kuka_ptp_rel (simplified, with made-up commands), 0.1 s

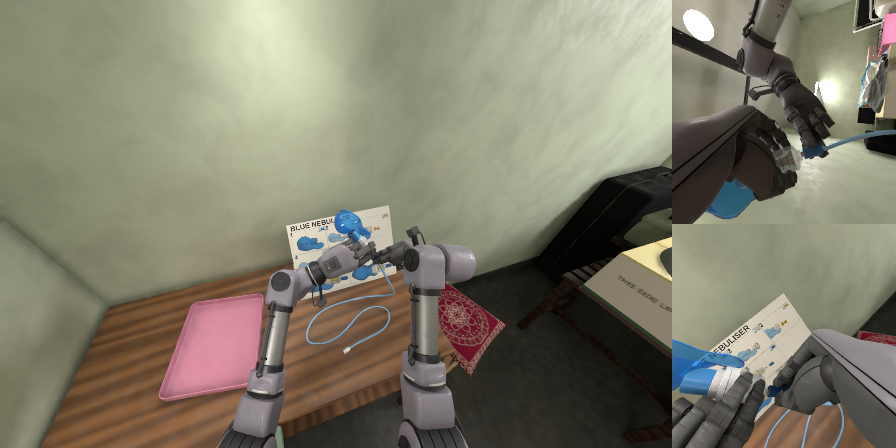R joints 45 -13 87 10 -88 60, 691 -68 307, 15 80 -59, 86 -39 -32, 6, tips 8 32 125, 21 49 125, 5 57 128, -11 41 62, -27 38 56. L joints 35 -9 84 83 -56 -111, 692 -28 330, 80 -57 -17, 30 63 -71, 28, tips 14 -26 123, 23 -70 124, 5 -70 125, -12 -43 56, -28 -40 51. Torso joints 469. Base. Head 6 40. Camera 245 9 793, 76 8 -64, 10 -99 0

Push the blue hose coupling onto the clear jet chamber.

R: PTP_REL {A1 0.06, A2 0.00, A3 -0.04, A4 0.00, A5 -0.01, A6 0.01}
R: GRIP(0.0)
L: PTP_REL {A1 -0.08, A2 -0.05, A3 -0.09, A4 0.07, A5 0.02, A6 -0.21}
L: GRIP(13.4)
